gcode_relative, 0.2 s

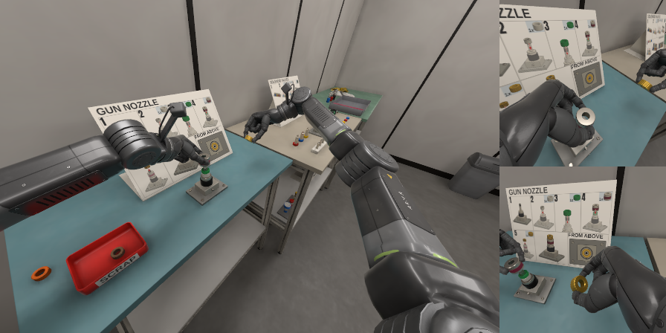R 635 -349 156, -20 64 -75, 95 30 0, 15, tips 14 26 124, 15 66 125, 7 45 62, -10 43 56, -22 42 51. L 590 -156 141, -1 -70 -71, -100 2 0, 18, tips 15 -23 124, 15 -67 125, 7 -45 63, -10 -43 56, -22 -42 51. Base. Camera 152 -48 438, 68 -44 -59, -49 -87 8

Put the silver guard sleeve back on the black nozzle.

T1 G91 G1 X0.0 Y0.0 Z0.0 A0.0 B0.0 C0.0 S0.3
T2 G91 G1 X1.2 Y-1.2 Z-4.9 A0.0 B0.0 C0.0 S3.4
